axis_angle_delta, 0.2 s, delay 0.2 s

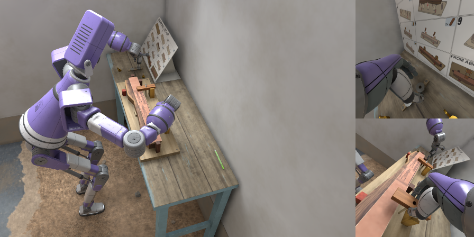R 477 -161 919, -1 -1 -100, -2 100 -1, 25, tips 15 26 124, 23 66 125, 6 66 125, -10 43 56. L 510 473 820, 0 0 -100, -31 -95 0, 50, tips 15 -14 125, 24 -79 125, 7 -79 125, -10 -40 66. Base. Camera 109 -1254 2107, 28 64 -72, 94 -33 7

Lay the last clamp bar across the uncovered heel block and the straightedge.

right position: 0.0 0.0 -1.0; gripper: 1.0; thumb: 0.2 2.2 -0.7; index: -0.1 -1.1 -0.3; middle: 0.0 -1.0 -0.4; ring: 0.0 0.0 0.0
left gripper: 5.0; thumb: 0.0 0.0 0.0; index: 0.0 0.0 0.0; middle: 0.0 0.0 0.0; ring: 0.0 0.0 0.0
